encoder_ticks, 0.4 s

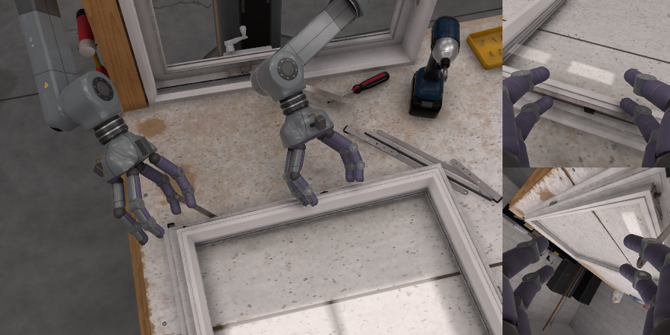R joints 46 94 -63 85 -47 24 4, 716 -592 185, 81 13 -57, -48 70 -52, 97, tips 22 -58 176, 22 58 176, -22 57 176, -22 -57 176. L joints 52 -13 -76 61 -10 -73 173, 767 -245 90, 85 2 -53, 5 -100 4, 96, tips 22 58 176, 22 -57 176, -22 -57 176, -22 59 176. Torso joints 656. Camera 1207 -642 1181, -45 21 -87, 46 89 -2
2568,3112,1335,3014,1508,2322,2097,97,22,-58,176,22,58,176,-22,57,176,-22,-57,176,2636,1900,1179,2736,1939,1216,4013,96,22,58,176,22,-57,176,-22,-57,176,-22,59,176,656

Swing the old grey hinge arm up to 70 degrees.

2577,3094,1355,3009,1485,2362,2088,96,22,-57,177,22,56,175,-22,57,176,-22,-57,176,2638,1893,1175,2720,1942,1216,4010,96,22,58,176,22,-57,176,-22,-57,176,-22,65,176,656
